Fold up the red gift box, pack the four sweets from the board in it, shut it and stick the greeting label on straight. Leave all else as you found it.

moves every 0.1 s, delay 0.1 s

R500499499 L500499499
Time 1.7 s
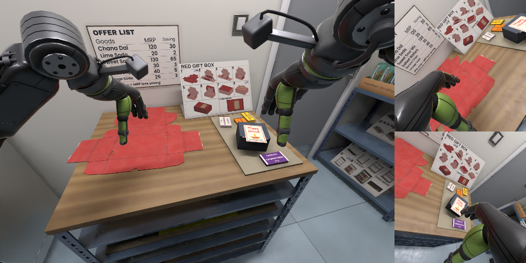C536 R542542316500600499513501599096t515488623i521606624m504606625r487607622l472604602e607521271 L459553331500600500488500401096t515512623i521394624m504394625r487393622l472396602e394547294 E507535

R500497499 L500497499
R500492499e500493500 L500492499e500493500
R501486499e501486500 L501486499e500486500
R501480499e501481500 L501480499e500481500
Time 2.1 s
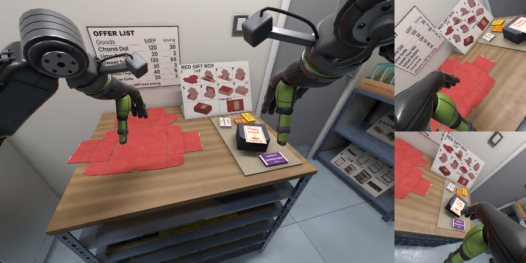C536 R542542316500600499513501599096t515488623i521606624m504606625r487607622l472604602e607522271 L459553331500600500488500401096t515512623i521394624m504394625r487393622l472396602e394548294 E507535

R500476498e499479500 L500476498e501478501
R500474498e498478500 L500474498e502478501
R500476499e499479500 L500476499e501479501
R500479499e500481500 L501479499e500480500
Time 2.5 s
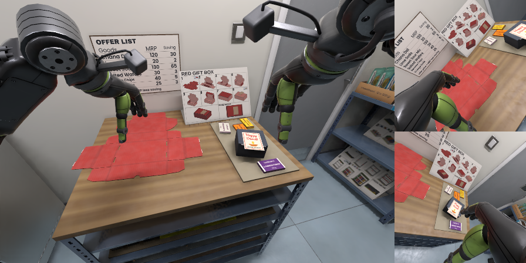C536 R542541316500600499513501599096t515488623i521606624m504606625r487607622l472604602e607521271 L459552331500600500488500401096t515512623i521394624m504394625r487393622l472396602e395548294 E507535

R501481499e500482500 L501481499e500482500
R501481498e500482500 L500480499e500482500
R501481498e501482500 L500481498e500482500
R500481498e500481501 L501481498e500482500
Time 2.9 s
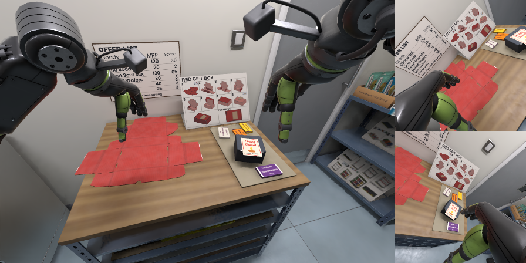C536 R542540316500600499513501599096t515488623i521606624m504606625r487607622l472604602e607521271 L459551331500600500488500401096t515512623i521394624m504394625r487393622l472396602e395547294 E507535

R500480499e500480501 L501479499e500480500
R500478499e500479500 L500477499e500479500
R500479499e500480500 L500479499e500480500
R500480498e500481501 L500480498e500481500
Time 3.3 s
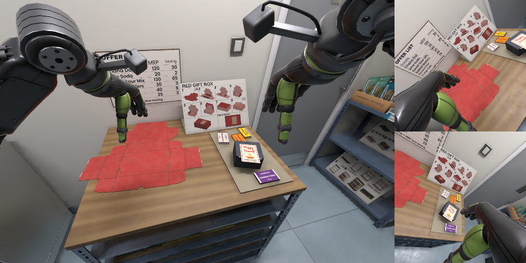C536 R542541316500600499513501599096t515488623i521606624m504606625r487607622l472604602e607521271 L459552331500600500488500401096t515512623i521394624m504394625r487393622l472396602e395547294 E507535

R501482498e501482501 L500482498e499482500
R501487499e502485500 L501487499e498485499
R500494499 L501493499
hold
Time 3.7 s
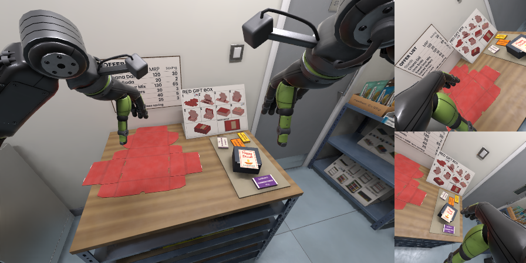C536 R542543316500600499513500599096t515488623i521606624m504606625r487607622l472604602e607521271 L460554331500600500488500401096t515512623i521394624m504394625r487393622l472396602e394548293 E507535

L500499498
hold
hold
R501498499
B501506506
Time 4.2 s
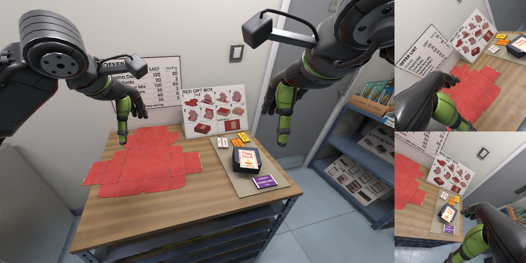C536 R542542316500600499513501599096t515488623i521606624m504606625r487607622l472604602e607521271 L459553330500600500488500401096t515512623i521394624m504394625r487393622l472396602e394547293 E507535

B502517518
B503530532
B504541543
B505548549
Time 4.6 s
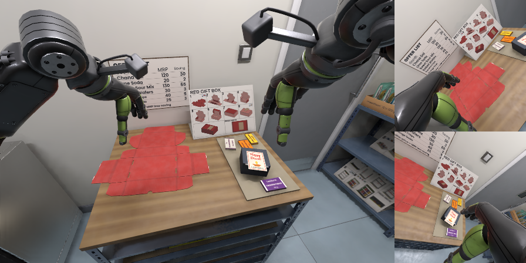C536 R541542316499600500513501599096t515488623i521606624m504606625r487607622l472604602e603520272 L458553331499600500488500401096t515512623i521394624m504394625r487393622l472396602e390547294 E507535

B504549551
B504545547
B504538540
B503526528
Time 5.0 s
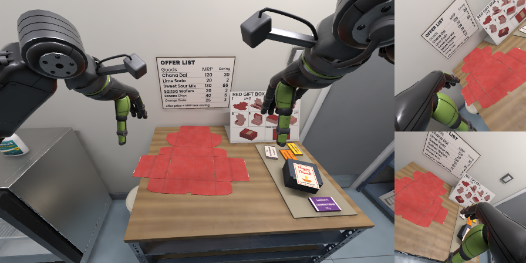C536 R542542315501600499513501599096t515488623i521606624m504606625r487607622l472604602e609520270 L460554330501600500488500401096t515512623i521394624m504394625r487393622l472396602e396547292 E507535

B501513514
hold
hold
hold
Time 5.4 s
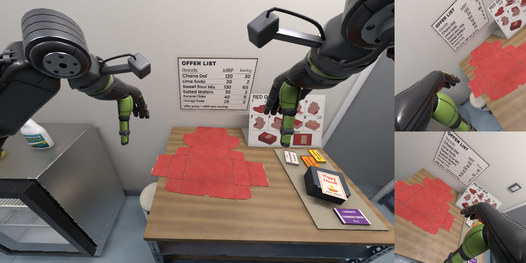C536 R543542315500600499513501599096t515488623i521606624m504606625r487607622l472604602e610521270 L461553330500600500488500401096t515512623i521394624m504394625r487393622l472396602e397547294 E507535

hold
hold
hold
hold
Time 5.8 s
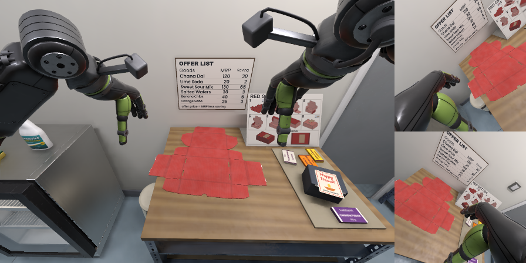C536 R542542316500600499513501599096t515488623i521606624m504606625r487607622l472604602e607520271 L459553330500600500488500401096t515512623i521394624m504394625r487393622l472396602e394547293 E507535

hold
hold
hold
E497510
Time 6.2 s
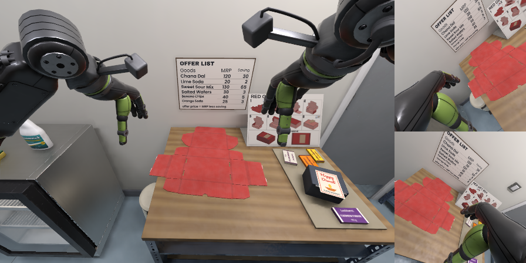C536 R542542316500600499513501599096t515488623i521606624m504606625r487607622l472604602e607520271 L459553330500600500488500401096t515512623i521394624m504394625r487393622l472396602e394547293 E507535

E490530
E485547
E485547
E490532
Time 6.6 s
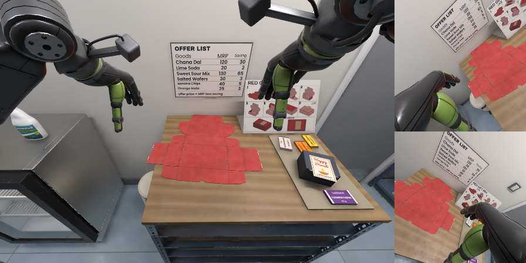C541 R539540318500600499510501600096t515488623i521606624m504606625r487607622l472604602e606518275 L456551330500600500491500400096t515512623i521394624m504394625r487393622l472396602e392544291 E505541

hold
hold
hold
hold
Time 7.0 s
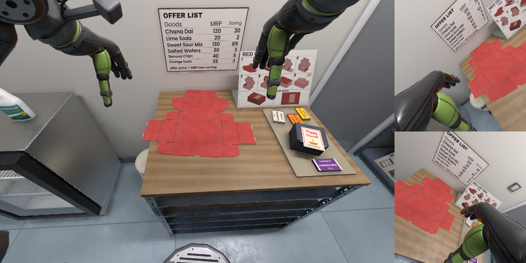C548 R535537321500600499506501600096t515488623i521606624m504606625r487607622l472604602e604515281 L452548330500600500494500400096t515512623i521394624m504394625r487393622l472396602e390542289 E503547

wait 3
R499501498499500501500
R496504498498499503500
R492507497497498506500
R489510496495498508500
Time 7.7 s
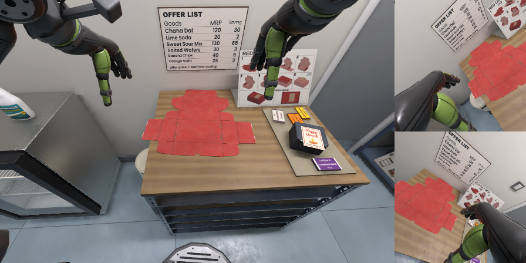C548 R534538321497600497505503600096t515488623i521606624m504606625r487607622l472604602e604516281 L452548330500600500494500400096t515512623i521394624m504394625r487393622l472396602e390542289 E503547

R485512494493498510500e503508502
R481514492492497513500e504510502
R478515490490497516500e505514503
R476516487487498519500e505518504
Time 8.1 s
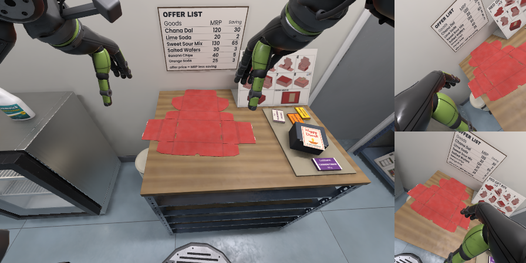C548 R525544318480597486500515599096t515488623i521606624m504606625r487607622l472604602e605520282 L452548330500600500494500400096t515512623i521394624m504394625r487393622l472396602e390542289 E503547

R474514485485499521500e507520503
R472511483483500523500e506521503
R470508481480501526500e507523502
R471503480477503528500e507525501
